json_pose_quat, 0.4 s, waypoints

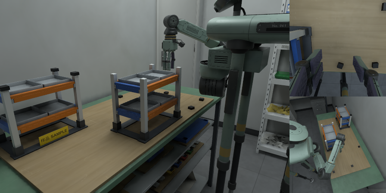R 513 -86 247, -1 2 -100, 1 -100 -2, 57. Base. Camera -86 964 461, 57 -76 -31, -80 -59 -1
{"arm": {"position": [0.513, -0.086, 0.247], "rotation": [0.009, -1.000, -0.008, 0.004], "gripper": 0.057}, "base": [0.000, 0.000, 0.000]}

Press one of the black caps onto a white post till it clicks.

{"arm": {"position": [0.580, -0.187, 0.163], "rotation": [0.005, -1.000, -0.017, 0.000]}}
